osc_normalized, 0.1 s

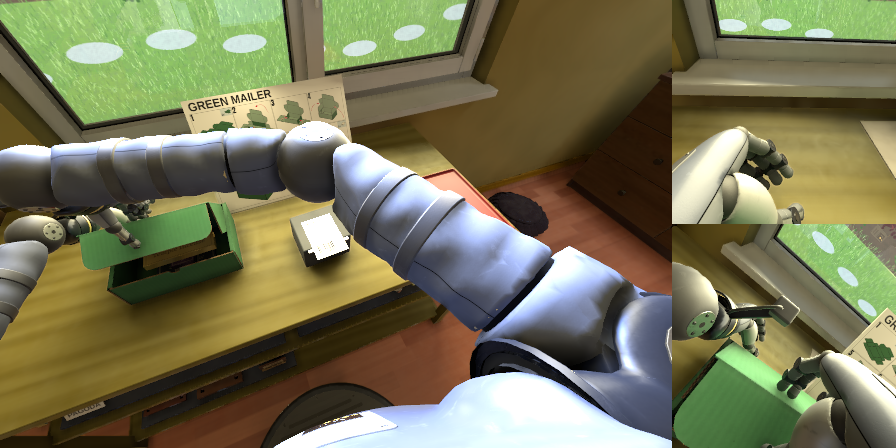R 542 226 187, -4 0 -100, 100 3 -4, 56, tips 15 11 125, 23 82 125, 7 82 125, -10 40 66, -21 39 59. L 704 281 57, 17 -59 -79, -96 -28 0, 27, tips 16 -27 124, 21 -69 125, 4 -69 125, -13 -70 122, -28 -72 109. Base. Head -20 52. Camera 121 -26 588, 58 -21 -78, -34 -94 0

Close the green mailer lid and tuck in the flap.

[0.002, 0.001, -0.012, 0.003, -0.027, 0.001, -0.12, 0.000, 0.000, 0.000, 0.000, 0.000, 0.000, 0.000, 0.000, 0.000, 0.000, 0.000, 0.000, 0.000, 0.000, 0.000, 0.000, 0.000, 0.000, 0.000, 0.000, 0.000, 0.37, 0.000, 0.000, 0.000, 0.000, 0.000, 0.000, 0.000, 0.000, 0.000, 0.000, 0.000, 0.000, 0.000, 0.000, 0.000, 0.000, 0.000, 0.000, 0.000, 0.000]
